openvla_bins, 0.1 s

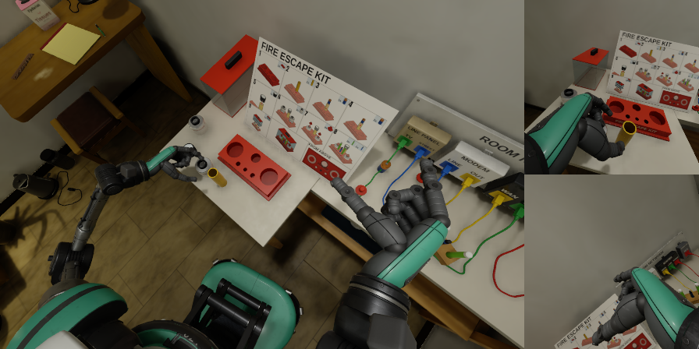R 161 2 313, -13 -81 57, 97 -21 -7, 72, tips 15 -12 123, 15 106 124, 6 44 74, -10 40 66, -21 39 60. L -198 -20 705, 79 34 51, -22 93 -29, 34, tips 15 -13 124, 15 -81 125, 6 -43 74, -10 -41 66, -21 -39 60. Base. Camera 754, -13 -33 -94

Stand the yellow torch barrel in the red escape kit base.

128 128 128 128 128 128 190 128 128 128 128 128 128 128 128 128 128 128 128 128 128 128 134 131 130 128 128 128 82 128 125 128 128 131 128 128 128 128 128 128 128 128 128 128 128 128 128
